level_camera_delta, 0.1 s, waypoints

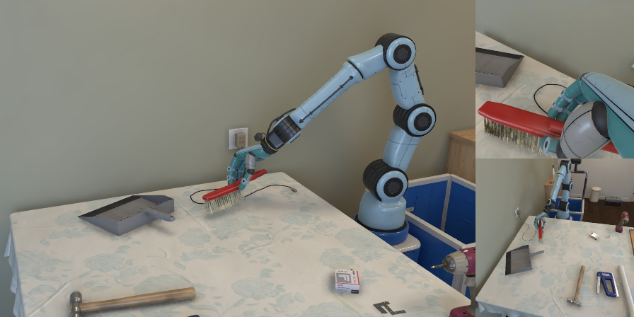R 8 721 1784, -31 91 -28, -64 1 77, 30, tips 18 31 147, 25 79 149, 4 80 149, -15 74 145, -33 76 130. Camera 815, 0 33 94, 100 -1 0

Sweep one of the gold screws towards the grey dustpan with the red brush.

R493503511501500501485t502526492i499483495m500490497l500500500
